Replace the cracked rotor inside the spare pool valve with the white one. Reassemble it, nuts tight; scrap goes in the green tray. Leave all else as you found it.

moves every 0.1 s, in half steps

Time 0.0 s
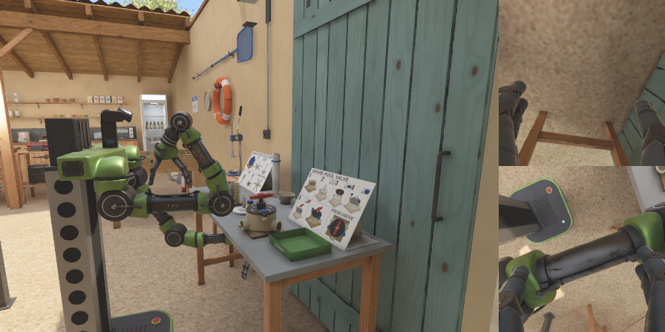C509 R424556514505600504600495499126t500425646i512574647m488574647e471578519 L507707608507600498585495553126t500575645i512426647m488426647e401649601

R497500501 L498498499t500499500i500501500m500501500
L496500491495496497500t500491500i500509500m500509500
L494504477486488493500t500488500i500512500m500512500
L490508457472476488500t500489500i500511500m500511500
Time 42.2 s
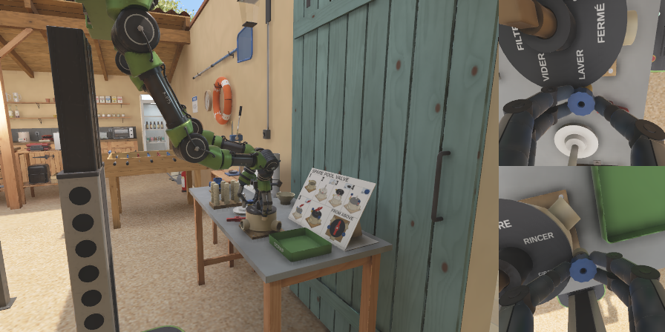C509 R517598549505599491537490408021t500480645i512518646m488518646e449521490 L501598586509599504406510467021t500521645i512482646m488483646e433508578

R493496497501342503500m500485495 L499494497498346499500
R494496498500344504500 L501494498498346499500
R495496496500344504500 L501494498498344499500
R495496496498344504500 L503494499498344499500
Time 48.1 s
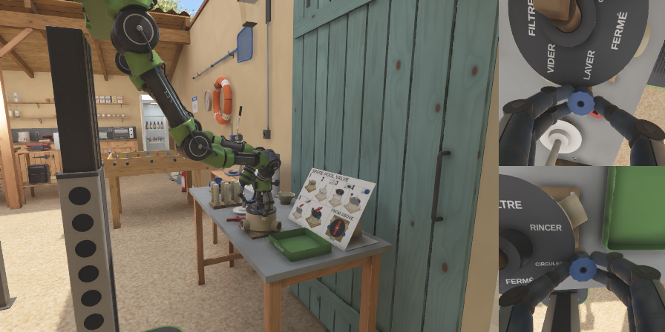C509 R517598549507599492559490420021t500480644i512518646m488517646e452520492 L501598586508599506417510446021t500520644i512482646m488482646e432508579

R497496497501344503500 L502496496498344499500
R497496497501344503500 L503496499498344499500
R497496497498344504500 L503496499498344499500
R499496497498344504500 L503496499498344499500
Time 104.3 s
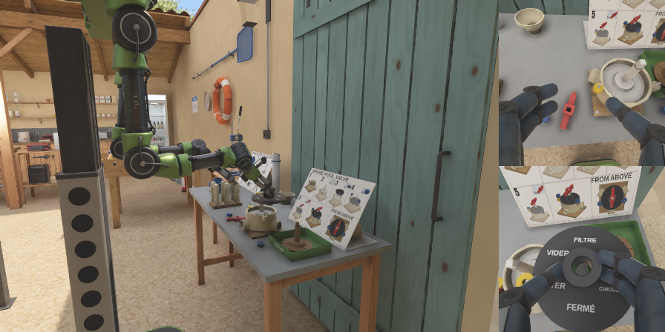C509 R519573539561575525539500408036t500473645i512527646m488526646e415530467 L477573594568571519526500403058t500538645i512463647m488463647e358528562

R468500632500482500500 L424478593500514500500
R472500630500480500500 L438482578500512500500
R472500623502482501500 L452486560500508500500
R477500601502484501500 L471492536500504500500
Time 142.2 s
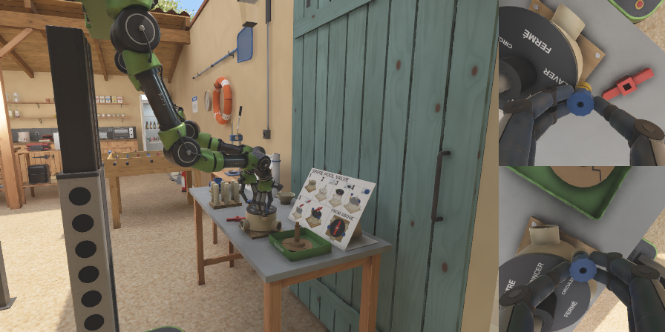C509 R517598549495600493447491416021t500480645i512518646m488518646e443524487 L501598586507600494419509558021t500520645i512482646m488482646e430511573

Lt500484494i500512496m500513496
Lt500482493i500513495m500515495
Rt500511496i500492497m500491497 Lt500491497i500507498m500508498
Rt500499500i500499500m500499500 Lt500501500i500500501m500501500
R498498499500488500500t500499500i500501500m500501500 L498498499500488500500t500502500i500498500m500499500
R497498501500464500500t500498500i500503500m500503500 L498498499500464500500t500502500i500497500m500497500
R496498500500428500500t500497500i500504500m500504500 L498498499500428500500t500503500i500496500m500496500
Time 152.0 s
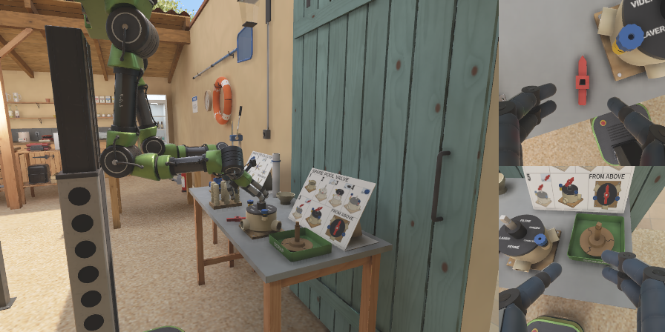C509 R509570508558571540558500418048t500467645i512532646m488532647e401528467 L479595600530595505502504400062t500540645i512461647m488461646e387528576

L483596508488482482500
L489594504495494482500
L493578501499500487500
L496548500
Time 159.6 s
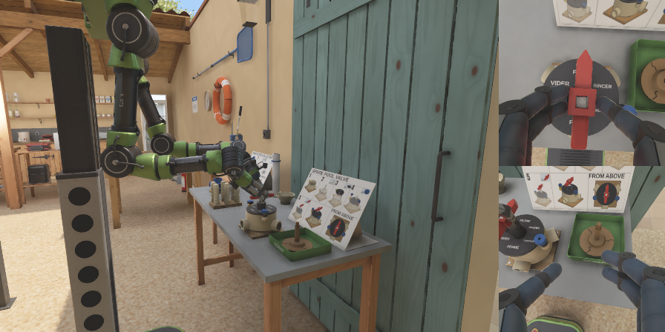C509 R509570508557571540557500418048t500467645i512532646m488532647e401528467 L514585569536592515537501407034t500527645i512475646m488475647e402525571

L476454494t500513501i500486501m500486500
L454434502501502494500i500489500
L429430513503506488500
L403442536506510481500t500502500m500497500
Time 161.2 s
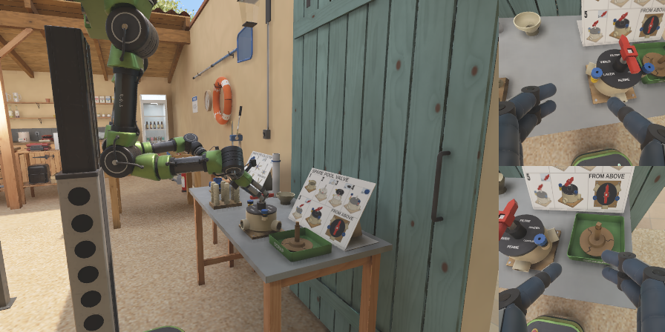C509 R509570508558571540557500418048t500467645i512532646m488532647e401528467 L469566590569571514519501402062t500540646i512461646m488461647e352526557

hold
hold
hold
hold
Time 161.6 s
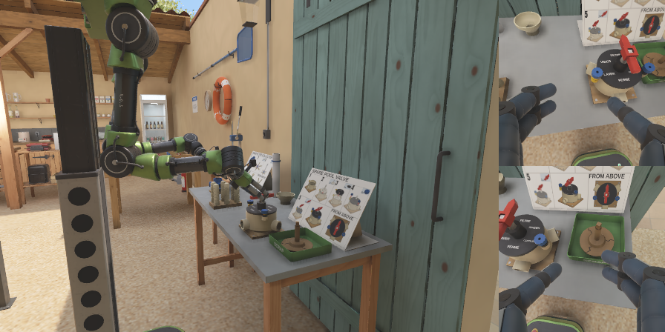C509 R509570508558571540557500418048t500467645i512532646m488532647e401528467 L468566590569571514519501402062t500540646i512461646m488461647e352526557

hold
hold
hold
hold
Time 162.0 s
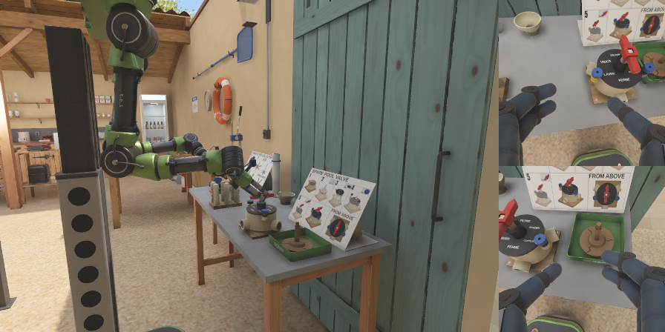C509 R509570508558571540557500418048t500467645i512532646m488532647e401528467 L469566591569571514519501402062t500540646i512461646m488461647e352526557

done
